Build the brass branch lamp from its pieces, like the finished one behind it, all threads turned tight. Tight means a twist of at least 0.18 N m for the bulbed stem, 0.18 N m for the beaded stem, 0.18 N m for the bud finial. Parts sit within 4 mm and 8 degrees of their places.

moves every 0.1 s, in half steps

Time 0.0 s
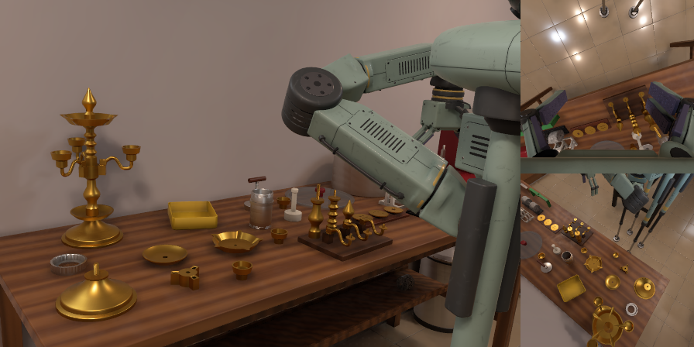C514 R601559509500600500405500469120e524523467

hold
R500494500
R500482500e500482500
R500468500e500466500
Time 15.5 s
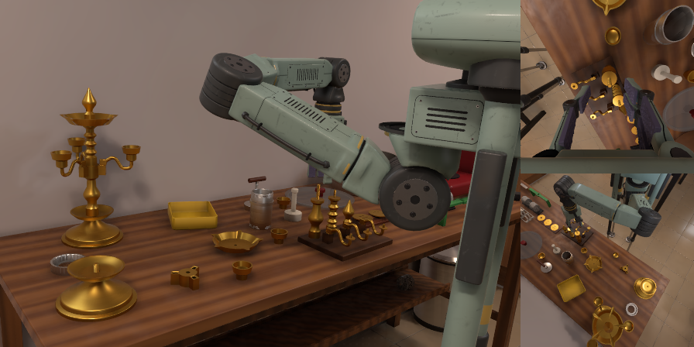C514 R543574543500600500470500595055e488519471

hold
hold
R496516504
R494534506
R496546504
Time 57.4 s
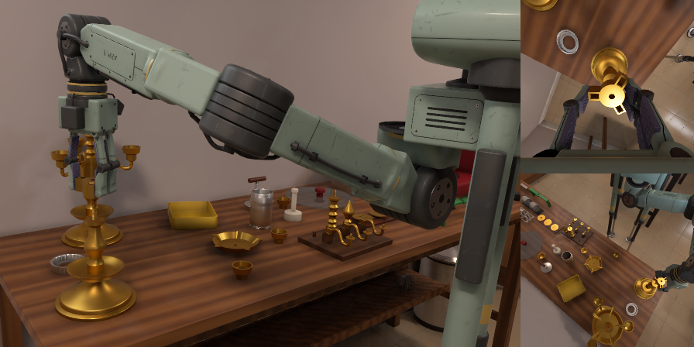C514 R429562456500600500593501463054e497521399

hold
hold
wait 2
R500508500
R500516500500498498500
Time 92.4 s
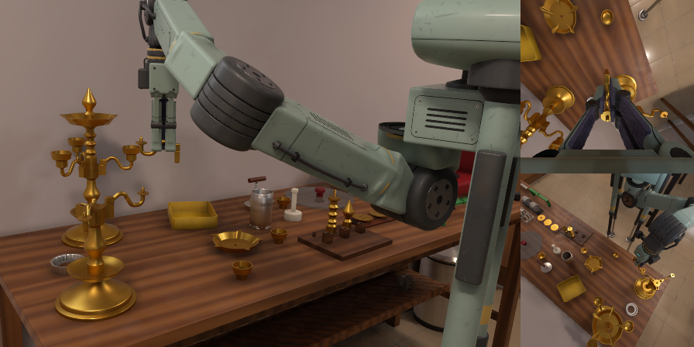C514 R455548479500600498514498401007e494519406

R422516455498538502500e494514498
R418520456498538500500e494508502
R414524454496538500500e496500506
R414528454496536502500e492508508
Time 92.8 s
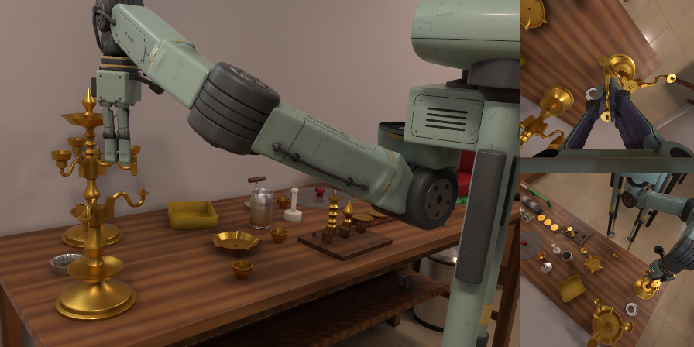C514 R437552469500600496485496401007e493521406

R418534454498532502500
R422536457498528500500
R436532467498522500500
R457522480498516502500
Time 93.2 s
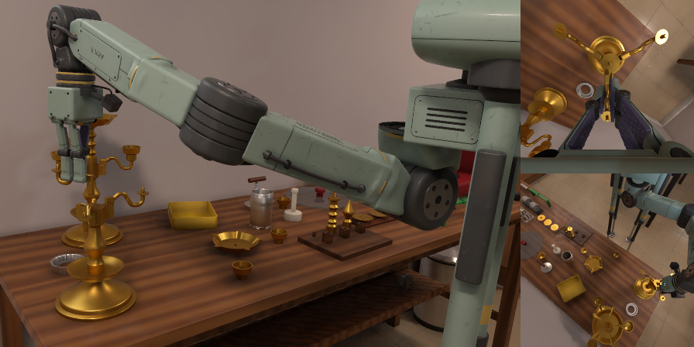C514 R421559460500600495467495406007e490526409

R477512489
R492506498500504502500
R498502502
hold
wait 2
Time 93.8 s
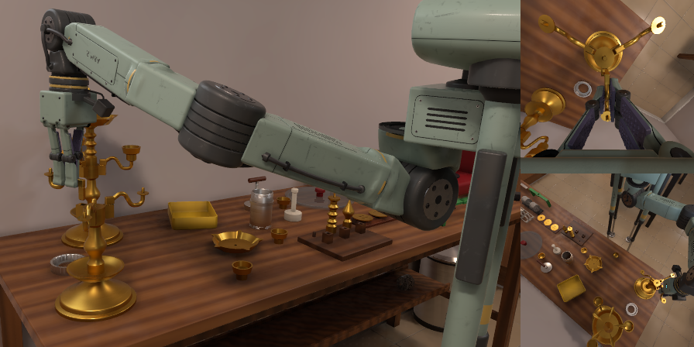C514 R420561459498600495465495407007e489527410

R500510504
R498522506
R498530504
R500530502
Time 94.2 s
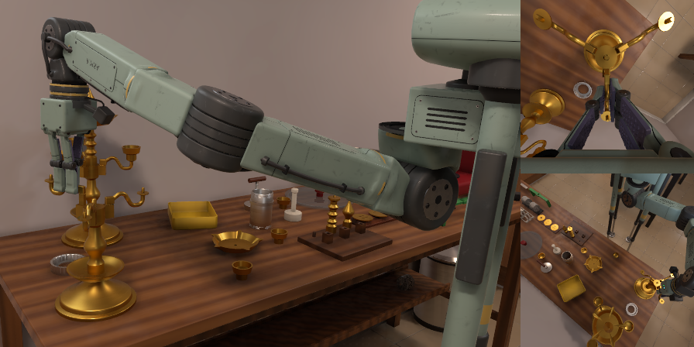C514 R419565460498600495465495407007e489529409

R500526500
R500518500
R500510500
hold
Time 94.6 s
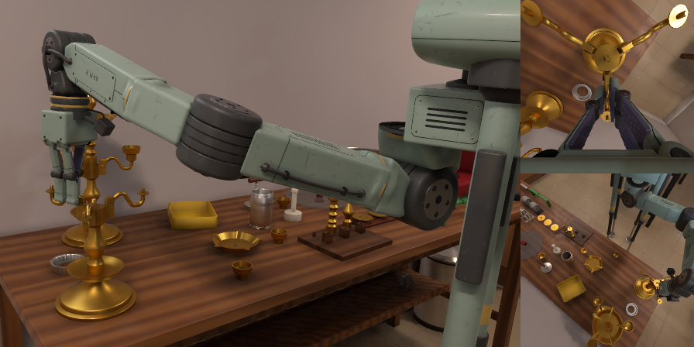C514 R419569460498600495464495407007e488531408

hold
R500500500500500500515
hold
hold
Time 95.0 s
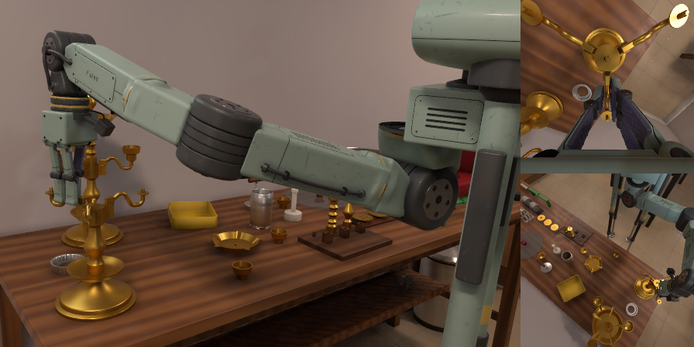C514 R419569460498600495464495407014e488531408

hold
hold
hold
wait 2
R500472500
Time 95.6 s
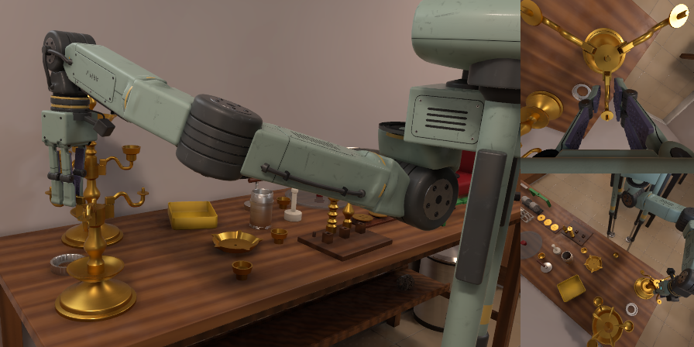C514 R419569460498600495464495407022e489531408

R500444500500498500530
R508432506500492500500
R521440515502484500500
R539462528502468502500
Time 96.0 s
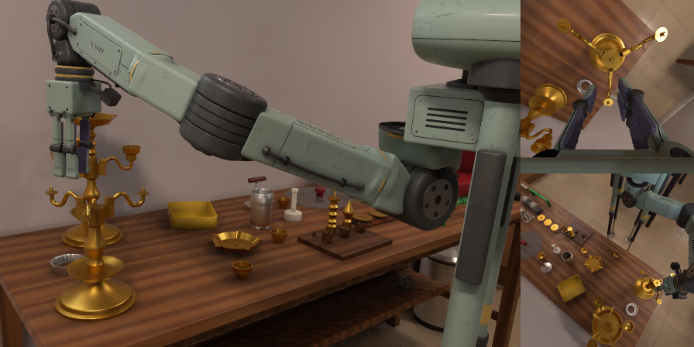C514 R422555462498600496473496404039e489524411

R558486539500454502500
R572504551500440502500
R581512556502432502500
R585514558504430500500
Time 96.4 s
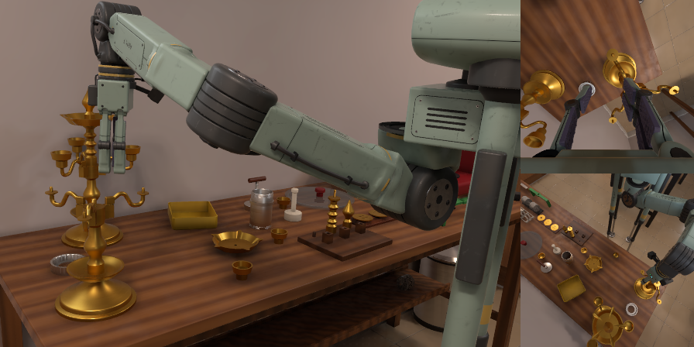C514 R438556473498600496519496402052e492521408

R587514560504428500500
R589516562502426500500
R587516560502428500500e514468505
R587516560502430500500e505480512
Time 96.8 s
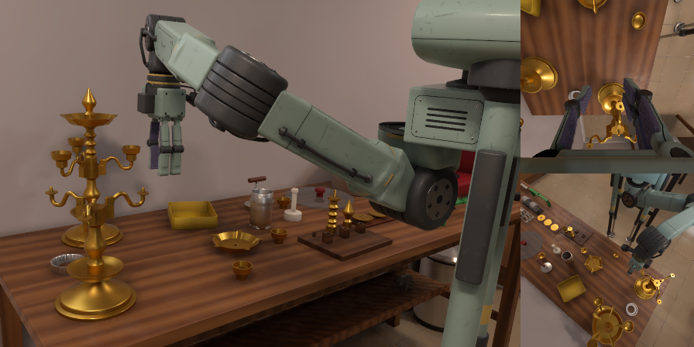C514 R457559486498600496567498426052e495516408

R587516560502430502500e493500514
R587516562504428502500e483514521
R587516562504428500500e485504527
R587516560502428500500e484502535
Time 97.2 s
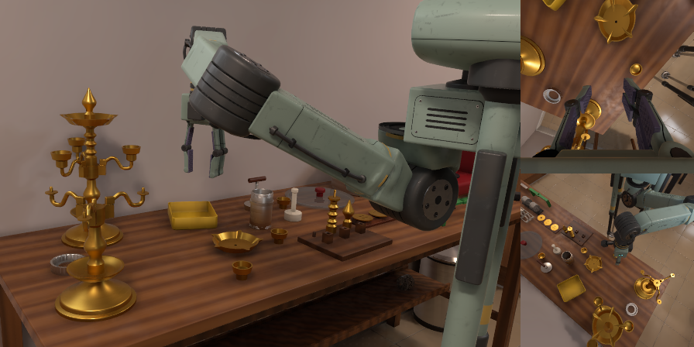C514 R476563500499600497596501471052e493516412

R587514560502428500500e478508543
R585514562504428500500e478508549
R585514560502426500500e478508555
R587514560502426500500e479508563
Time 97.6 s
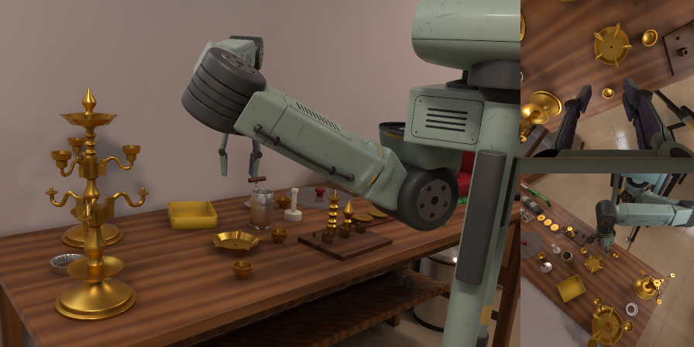C514 R495566513499600498597501525052e488517423

R589516562502426500500e481506569
R587516560502428500500e481512575
R587516562502428500500e480520585
R587516562502430500500e486518591
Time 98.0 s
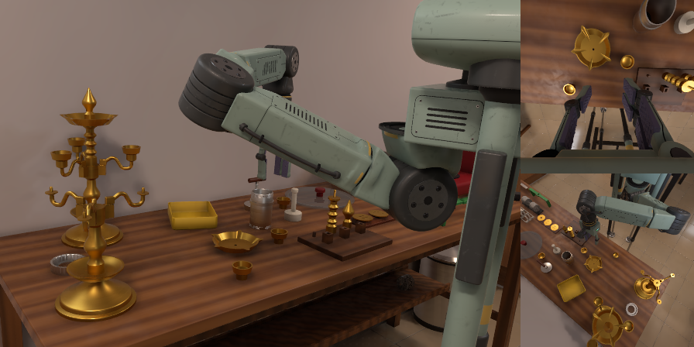C514 R514569526499600499571502571052e484519440

R591518562502432500500e496508594
R591520562502438500500e504506596
R589522562502442500500e509510600
R587524562502448500500e511522602
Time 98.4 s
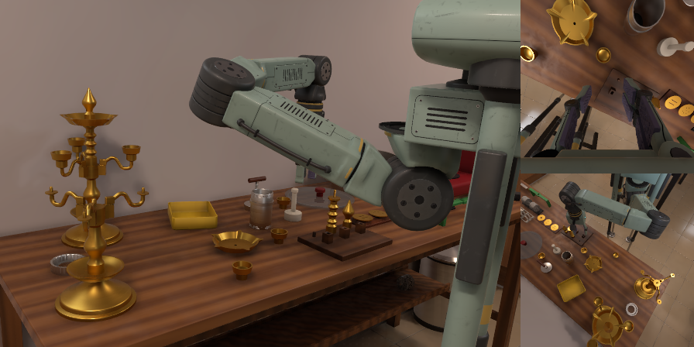C514 R534574539499600499532501595052e485521461

R589524562502452498500e523514601
R585524560502456498500e532502591
R576520553502460500500e530516587
R556514540502470500500e521520563
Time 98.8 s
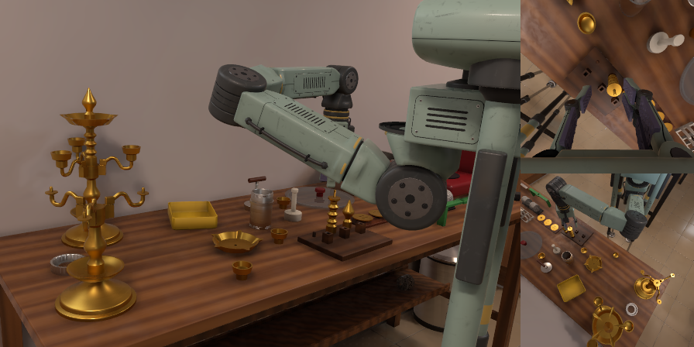C514 R552578552500600499502501600052e491524483

R535510524502480500500e516510537
R515504511e507502514
Re500500502
hold
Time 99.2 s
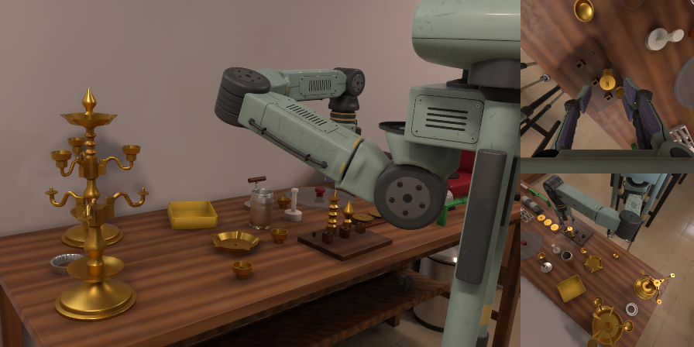C514 R555579554500600500496500600052e493525488

hold
hold
R500518500
R500538500
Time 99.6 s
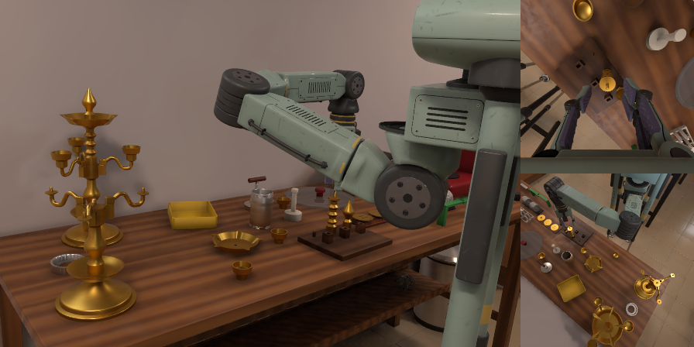C514 R555582554500600500496500600052e493525488

R500548500
R500548500
R500540500
R498528500
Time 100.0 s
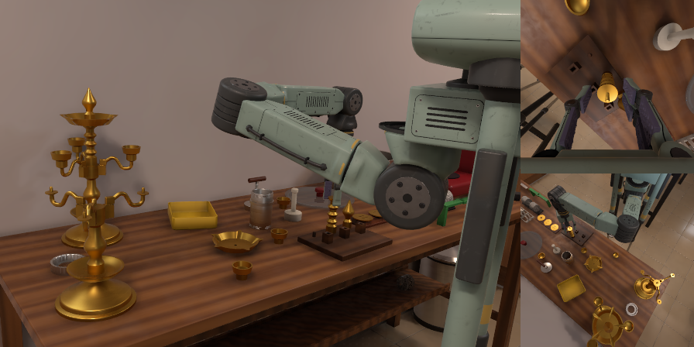C514 R554592554500600500496500600052e492529489

R500514500
hold
hold
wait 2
R500500500500500500463
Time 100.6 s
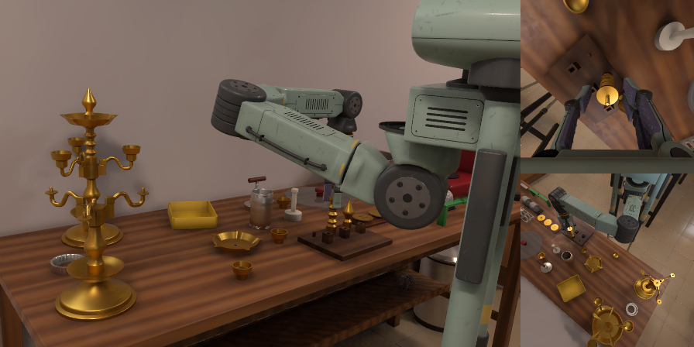C514 R554593554500600500496500600052e492530489

hold
hold
hold
hold
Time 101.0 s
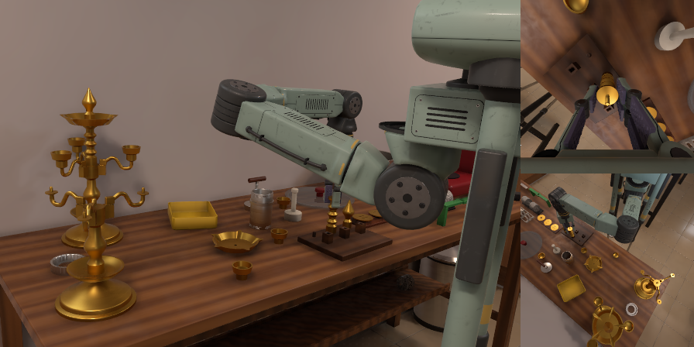C514 R554593554500600500496500600030e492530489

hold
hold
hold
R500484500
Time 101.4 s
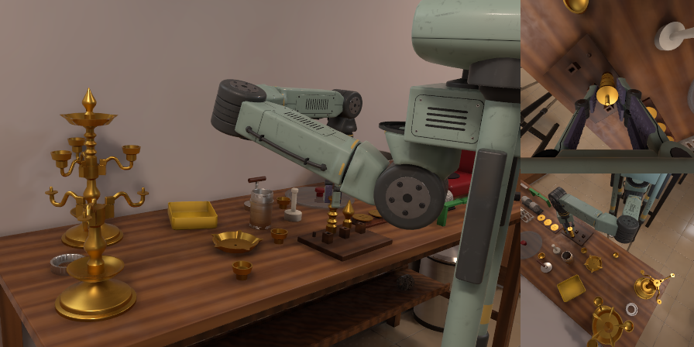C514 R554592554500600500496500600030e492530489

R500456500
R494434496500496500500
R483420489500492500500
R469426475500484500500
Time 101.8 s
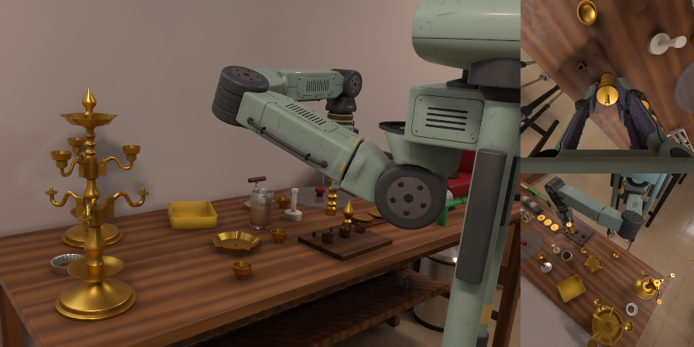C514 R552578552500600500492500600030e492524486

R448442458500474500500e479480437
R434460447500466500500
R427466441498462498500
R425466439498462500500
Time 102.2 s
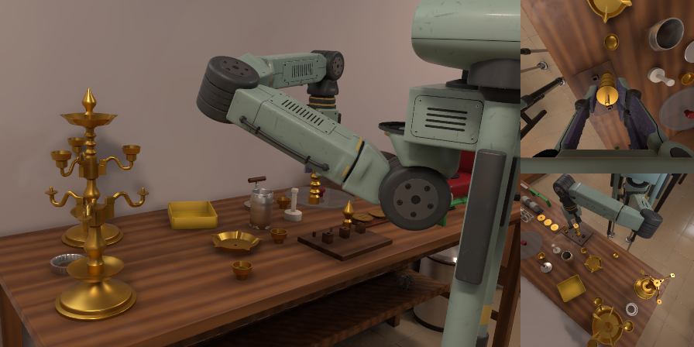C514 R537569540501600500466500594030e487520469

R423466439498462500500
R425468441500462500500e490492410
R425468439500460500500e496494412
R425468439498462500500e502492414
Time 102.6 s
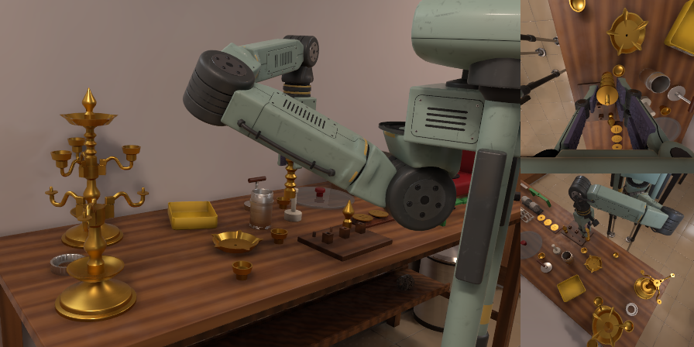C514 R521562527501600501441500580030e485518448

R423466439498462502500e506492416
R425466439498462502500e510492421
R427466441500462500500e515494425
R425466441500460500500e517494429
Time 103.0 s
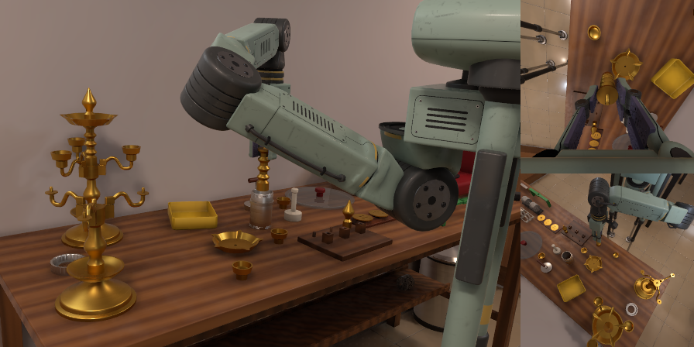C514 R504554514500600501420500560030e487517430

R425468441498462500500
R425468441498462500500
R425468441500462500500
R425466439500462502500e522494451
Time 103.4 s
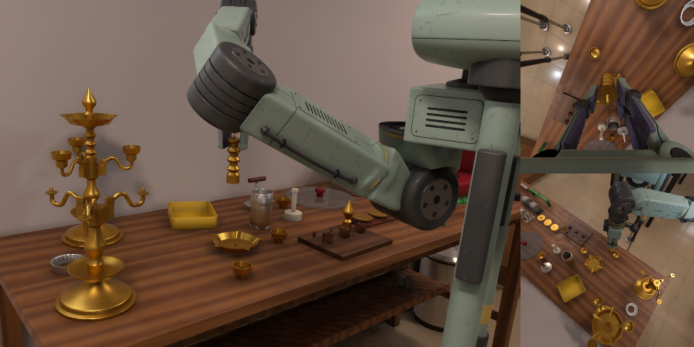C514 R488547501501600500406501534030e492515416

R427466439498462502500e520494461
R425468441498462500500
R423468441500460500500
R423470439500462502500
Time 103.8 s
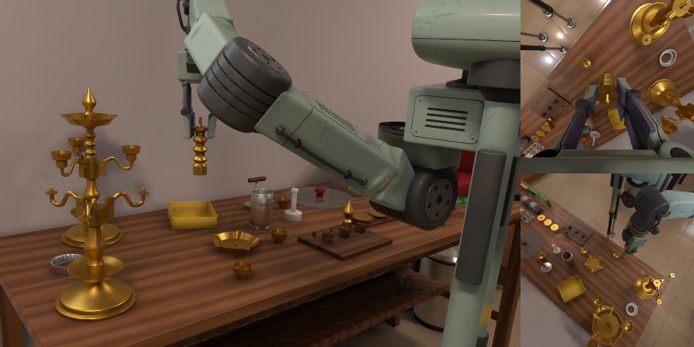C514 R472540488501600501400501505030e496514408

R421476435498464502500
R415486432498464500500
R413496430500464502500e505508484
R415508432500468502500
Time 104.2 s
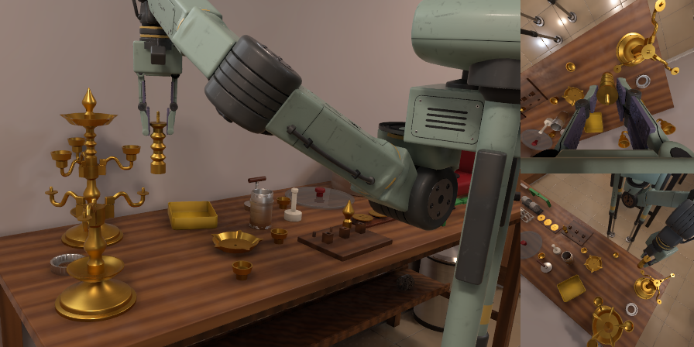C514 R453538473500600500402501478030e499513404

R413518432498472502500
R415522434498476502500
R423522439500478502500
R438520451500482500500
